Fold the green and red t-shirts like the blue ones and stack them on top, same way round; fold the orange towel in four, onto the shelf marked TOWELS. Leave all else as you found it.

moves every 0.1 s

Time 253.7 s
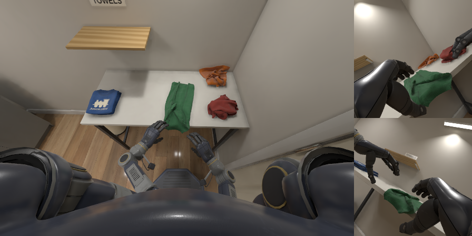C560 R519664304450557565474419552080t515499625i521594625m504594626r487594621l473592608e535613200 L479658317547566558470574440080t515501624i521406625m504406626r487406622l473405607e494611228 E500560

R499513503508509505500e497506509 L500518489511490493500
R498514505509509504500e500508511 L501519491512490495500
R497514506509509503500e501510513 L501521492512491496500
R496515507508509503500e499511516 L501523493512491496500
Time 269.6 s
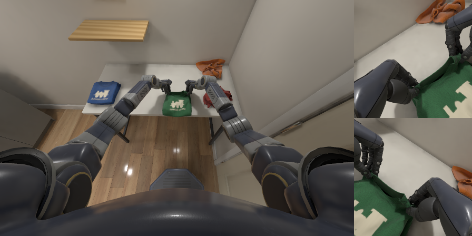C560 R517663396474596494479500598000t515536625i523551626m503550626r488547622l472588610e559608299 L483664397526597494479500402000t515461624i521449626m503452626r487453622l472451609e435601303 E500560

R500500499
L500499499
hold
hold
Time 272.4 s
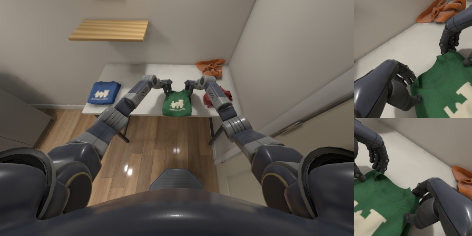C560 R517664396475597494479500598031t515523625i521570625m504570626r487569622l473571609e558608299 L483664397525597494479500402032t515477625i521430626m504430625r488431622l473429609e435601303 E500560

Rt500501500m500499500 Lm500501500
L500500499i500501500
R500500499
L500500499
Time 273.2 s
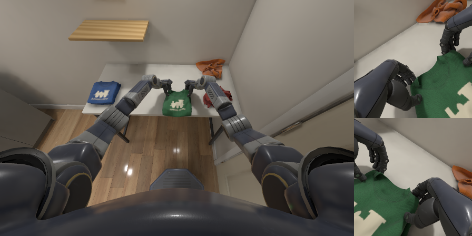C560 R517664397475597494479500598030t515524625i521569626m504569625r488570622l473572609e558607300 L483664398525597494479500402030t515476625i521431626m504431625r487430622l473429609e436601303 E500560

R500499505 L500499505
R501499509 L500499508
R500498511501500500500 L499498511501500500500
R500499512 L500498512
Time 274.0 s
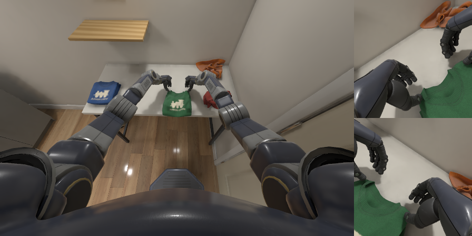C560 R518662407474596500478494597030t515524625i521569626m504569625r488570622l473572609e553598307 L482662408526596500478506403030t515476625i521431626m504431625r487430622l473429609e446592310 E500560

R504489500505500501500 L495489498505500499500
R504488497504500501500 L496487496504500499500
R504486494504500501500 L496486493504500499500
R504485491504500501500 L496485491504500499500e478509491
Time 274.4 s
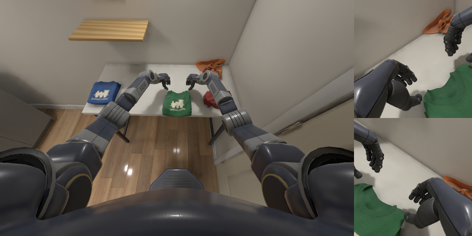C560 R520657406472596506478488597030t515524625i521569626m504569625r488570622l473572609e557603303 L481657407528596506478513403030t515476625i521431626m504431625r487430622l473429609e438598306 E500560

R504485490504500501500 L496486489503500499500
R504486489503500501500 L496486489503500499500
R503489490502500500500 L496488490502500499500
R502492493502500500500 L497491492502500499500
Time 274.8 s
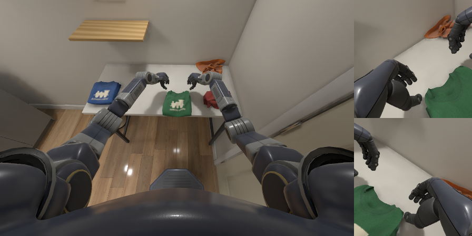C560 R521652403472595510478483596030t515524625i521569626m504569625r488570622l473572609e561609298 L479652404529595510478517404030t515476625i521431626m504431625r487430622l473429609e430602301 E500560

R501495496
hold
hold
R500499498 L500498498i500499500m500499500l500499500
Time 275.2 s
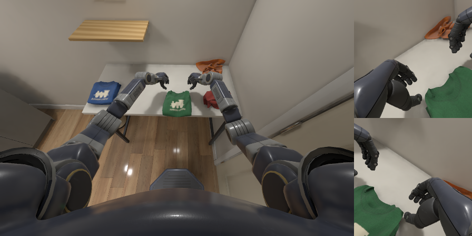C560 R521651403471595511478483596030t515524625i521569626m504569625r488570622l473572609e561610296 L479651403529595511478518404030t515476625i521431626m504431625r487430622l473429609e429603300 E500560

R500498494501499501500t500492500i500509500m500508500r500508500l500508500 L500497494501500500500t500508500i500491500m500491500r500491500l500491500
R500496490502499501500t500483500i500517500m500517500r500513500l500517500e506506493 L499497490502501499500t500517500i500483500m500483500r500486500l500482500
R499495483504499501500t500481500i500519500m500518500r500514500l500518500 L498495483504502498500t500518500i500482500m500482500r500485500l500482499
R498494476506498502500m500513500r500513500 L497493475506502498500r500487500
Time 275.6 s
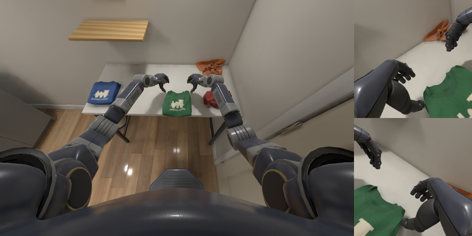C560 R521650398470594515477478595063t515508625i521587626m504586626r488583622l472589609e564613292 L478650398531594515477522405063t515492625i521414626m504414625r487416622l472410609e425606296 E500560

R498494469508497503500 L497493469508502498500
R498493466510497503500l500501500 L497494465509503497500
R499495465510497503500 L498496464509503496500t500501500
R499497465509496503500 L498497465509503496500e495521460
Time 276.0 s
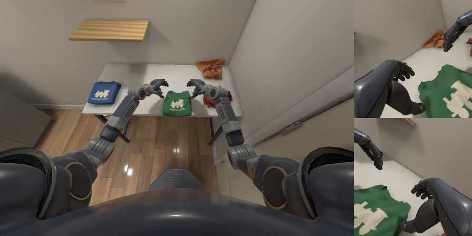C560 R521647384465590527474463589070t515504625i521589626m504590626r488589622l472591608e564624276 L477647385536590526475536410070t515496625i521411626m504411625r487410622l473409608e421618279 E500560

R499499466509496504500 L498498466509503497500
R499500467509497504500 L498500466509503497500
R499502466509498503500 L499502465509503497500
R499504465510499503500 L500504464510502497500
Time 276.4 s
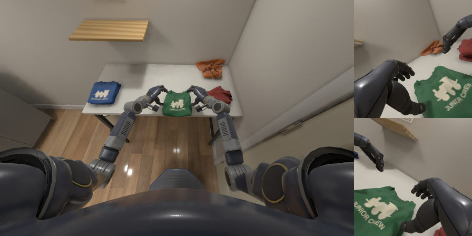C560 R520647370459583537473450582070t515504625i521590626m504590626r488589622l472591609e560630257 L477647370541583537473550417070t515496625i521411626m504411625r487410622l473409608e424626259 E500560

R499506465509500503500 L500507465509501497500
R500508467509500503500 L500509466508500497500
R500510470509499503500 L500509470508500497500
R500512472508499503500 L501510473509500497500e580496473
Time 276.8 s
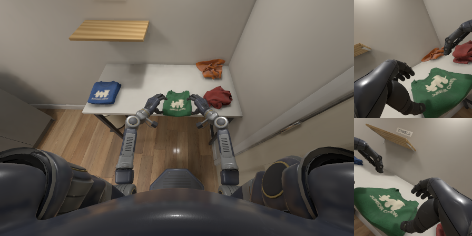C560 R520650359456576547475439575070t515504625i521590626m504590626r488589622l472591609e551631239 L477650359544577547476560424070t515496625i521411626m504411625r487410622l473409608e448631239 E500560

R500514474508500502500 L502513473509501498500e565489482
R499516476509500502500 L502518473508501498500e546488487
R499518478510500503500 L500521476509501497500e530490493
R499522481511499503500 L500525479510501497500
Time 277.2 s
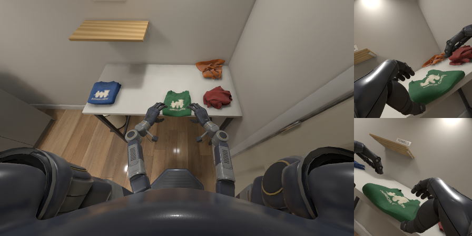C560 R519658347452566558479427565070t515504625i521590626m504590626r488589622l472591609e542629229 L478657348548565559479573435070t515496625i521411626m504411625r487410622l473409608e471626234 E500560

R499525485511499503500 L500527483510501497500
R499526490510500503500 L501528489510501497500
R498524497508500503500 L502526496508500497500
R497519508505500501500 L503520507504500499500
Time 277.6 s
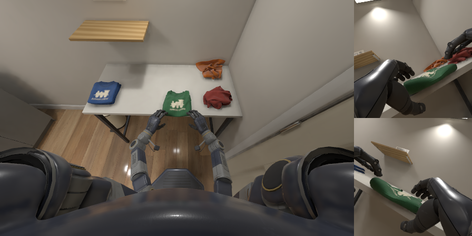C560 R519668345449555566483418555070t515504625i521590626m504590626r488589622l472591609e541629230 L479668345551555567483582445070t515496625i521411626m504411625r487410622l473409608e471627236 E500560

R495514515 L505514515501500500500
R496509514 L504509514
R497504509 L502505508
R498501503 L501502503
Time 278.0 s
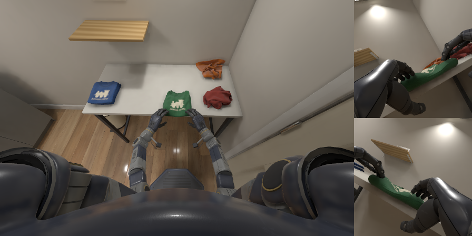C560 R517672350449555566482418554070t515504625i521590626m504590626r488589622l472591609e548631236 L480672350551555566483582445070t515496625i521411626m504411625r487410622l473409608e463629239 E500560

hold
R500499499
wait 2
L500499499
L500499499
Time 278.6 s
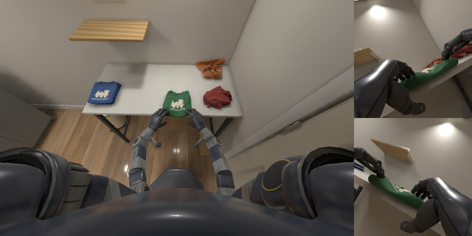C560 R517672351449555566482418554070t515504625i521590626m504590626r488589622l472591609e548631237 L480672350550555567483582445070t515496625i521411626m504411625r487410622l473409608e462629239 E500560

hold
L500499500
hold
L500500499
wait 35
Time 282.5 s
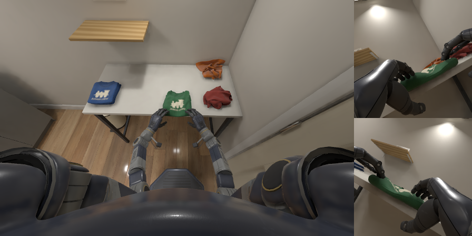C560 R517672351449555566482418554070t515504625i521590626m504590626r488589622l472591609e548631237 L480672350550555567483582445070t515496625i521411626m504411625r487410622l473409608e462629239 E500560

R500502500 L500502500
R500505500 L500504501
R500507501 L500507502
R500508502 L500508501
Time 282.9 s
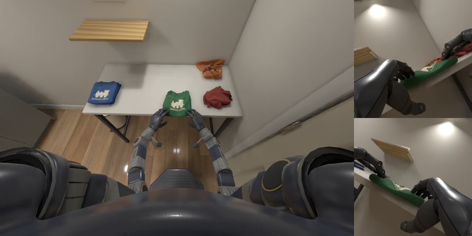C560 R517674351449555566482418554070t515504625i521590626m504590626r488589622l472591609e549631238 L480675351550555567483582445070t515496625i521411626m504411625r487410622l473409608e460630240 E500560

R500507502 L499508500
R500506500 L500506500
R500503500 L500503500
Lm499500500
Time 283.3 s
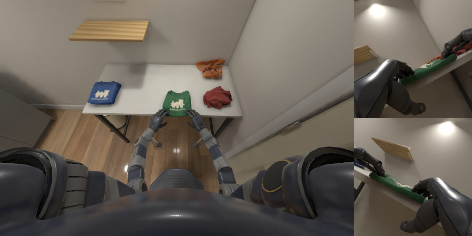C560 R517677352449555566482418554070t515504625i522590626m504590626r488590622l472591609e551631241 L480677352550555567483582446071t515496625i521410626m504410625r487410622l473409608e459630242 E500560

hold
R500500499
Lm500501500
hold
R500500500
Li500502500
Rm500499500 Li500502499m500502500
hold
R500500499
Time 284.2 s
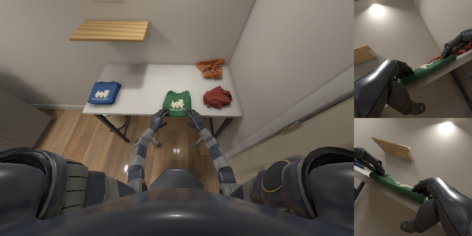C560 R517677352449555566482418554070t515504625i522590626m504590626r488590622l472591609e552631241 L480677352550555567483582446070t515496625i521411625m504411625r487410622l473409608e459630242 E500560

Rr500500499
Rt500499500i499501500l500499500 Li500505501m500502500l500501500
Rt500504500i499496500m500495500r500495500l500495501 Lt500496500i500508501m500505500r500505500l500505501
R500499500i500497500r500494500l500494501 L500499500l500506501
R500498501i500497500m500495500l500494500 Lm500505500l500506500
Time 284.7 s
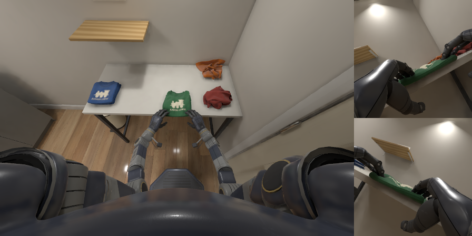C560 R517677352449555566482418554066t515506625i521588626m504587626r488587622l472587609e552631241 L480676352551555567483582446064t515493625i521415625m504413625r487413622l473413609e459630243 E500560

R500498501t500503500i500497500m500495500r500495500l500496500 L500498500t500496500i500505500m500505500r500505500l500504500
R500498500t500503500i500496500m500495500r500495500l500496500 L500498500m500505500r500505500l500504500
R500497499t500503500m500495500r500495500l500495500 L500498500t500496500i500505500m500505500r500505500l500505500
R500497499t500503500i500496500m500495500r500495500 L500498499t500496500i500505500m500505500r500505500
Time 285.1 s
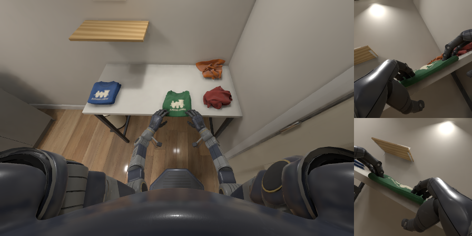C560 R517676352449555566482418554059t515510625i521584626m504583626r488582621l472581609e551631241 L480675352551555567483582446057t515489625i521418626m504417625r487418622l473419609e459630242 E500560

R500497500t500504500i500496500m500494500r500495500l500496500 L500497499t500496500i500505500m500505500r500505500l500504500
R500497500t500504500i500496500m500494500r500495500l500496500 L500497499t500496500i500505500m500505500r500505500l500504500
R499497499t500504500i500496500m500494500r500495500l500495500 L500497499t500496500i500505500m500505500r500505500l500505500
R500497499t500504500i500495500m500494500r500495500l500496500 L500497499t500496500i500506500m500505500r500505500l500504500
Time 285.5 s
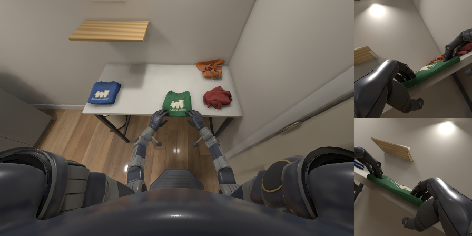C560 R517675352449555566482418554049t515514625i521580626m504577626r488577622l472575609e551631240 L480674352550555567483582446048t515485625i521422626m504421626r488424622l473425609e459630241 E500560

R500497500t500504500i500495500m500494500r500495500l500495500 L500497499t500496500i500506500m500506500r500506500l500505500
R500497500t500505500i500494500m500493499r500495500l500495500 L500497500t500495500i500506500m500506500r500506500l500505500
R500497500t500505500i500494500m500493499r500495500l500495500 L500497500t500495500i500506500m500506500r500506500l500505500
R500497499t500505500i500494500m500493499r500495500l500495500 Lt500495500i500507500m500506500r500506500l500505500
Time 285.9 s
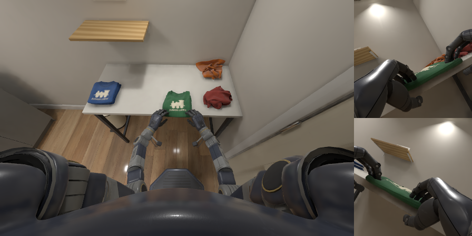C560 R517674353449555566482418554040t515518625i521574626m504572626r488572622l472570609e551631240 L480673353551555567483582446038t515480625i521428626m504426626r488430622l473430609e459630241 E500560

R500497499t500505500i500494500m500494500r500495500l500494500 L500497499t500495500i500507500m500506500r500506500l500505500
R500497499t500505500i500493500m500494500r500495500l501494500 L500497499t500495499i500508499m500507499r500506500l500505500
R500497500t500506500i500493500m500494500r500495500l501494500 L501497499t500494500i500508499m500507499r500506500l500505500
R500497500t500506500i500493500m500493499r500494500l500494500 L500497500i500507499m500507499r500506499l500505500
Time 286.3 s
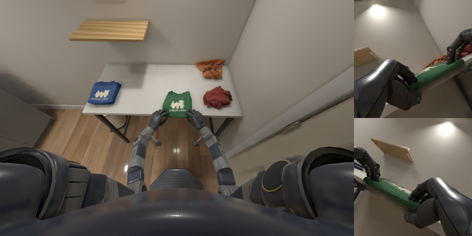C560 R517672353449555566482418554025t515525625i521565626m504566626r488566622l473562609e550631239 L480672353550555567483582446024t516474624i521436626m504433626r488438622l472437609e459630241 E500560

R500497500t500506500i500493500m500493499r500494500l500494500 L500497500t499496500i500506500m500506500r500506499l500505500
R500498499t500506499i500493499m500493499r500494500l500494500 L500497499t499495500i500506500m500506500r500506500l500505500
R500498499t500506499i500493499m500494499r500494500l500494500 L500497499t500495500i500506500m500506500r500505500l500505500
R500497499t500506499i500493499m500494499r500494499l500494500 L500497499t500495500i500507499m500507499r500505500l500506500
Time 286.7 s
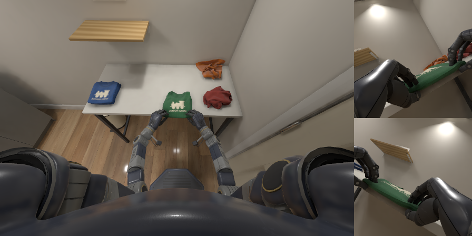C560 R517671353449555566482418554012t515531624i521558626m504560626r488560622l472555610e550631239 L480671353550555567483582446013t515469625i521442626m504439626r487444622l472443609e459630240 E500560

R500497500t500504500m500494499r500493499l500494500 L500497500t500494500i500507499m500507499r500506500l500506500
R500497500t500504500i500494499m500494499r500493499 L501497500t500493499i499507499m500507499r500505500l500506500
R500497500t499505500i500493499m500494499 L500497500t500493499i499507499m500506499r500506500
Rt499507499m500494499r500494500 L500498499t500493499i499507498m500507499l501503500
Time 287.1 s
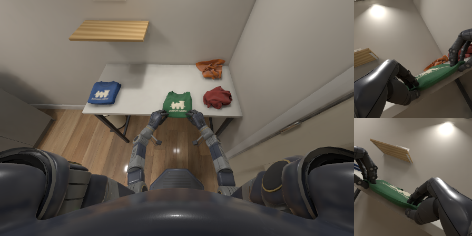C560 R517670353449555566482418554007t516533625i521555626m504555626r487554622l472549610e550631238 L480670353550555567483582446005t515465625i521446626m504445626r487450622l472450610e460630240 E500560

Rt499503499i500493498m500494499r500494500 Lt500497499i500507498m500507499
Ri499494498m500493499r500494499 Li500503499m500508499
R500500499i499497499m500493499 Lt501489497i500506498m501504497
Rt500513497i499495498m500497498 Lt502477493i499511496m501506496
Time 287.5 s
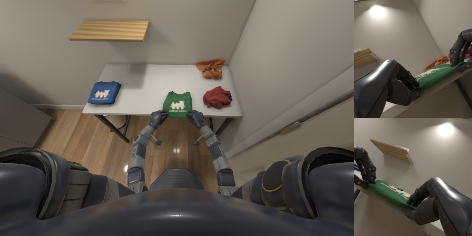C560 R517670353449555566482418554006t515531625i521553626m504552627r487550623l472549610e549631238 L480670353550555567483582446004t515467625i521448626m503448627r487453622l473451610e460630240 E500560

Rt501524493i499489496m501495496 Lt503468487i498516493m501509494
Rt503533487i498483493m501492494 Lt503467486i497518492
Rt503532486i498482492r502494497
Ri498481492m500489495
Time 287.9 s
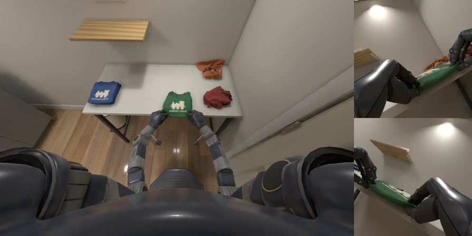C560 R517670353449555567482418554003t516535625i521554626m504554626r487550622l472549610e549631238 L480670353550555567483582446002t516464625i524448626m502446627r487453622l473451610e460630240 E500560

Lm502511494
Rm501489495
Rt503531487i498480492r501495498
hold
Rt503531486
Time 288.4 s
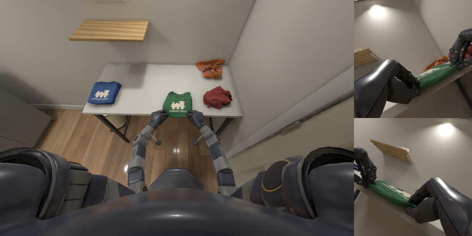C560 R517670353449555567482418554003t515535625i520554626m503553627r487549622l472549610e549631238 L480670353550555567483582446002t516464625i524448626m503446627r487453622l473451610e460630240 E500560

Rt503532486m501488494
hold
Ri500480491
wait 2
R500498500 L500497500
R500494500 L500493500
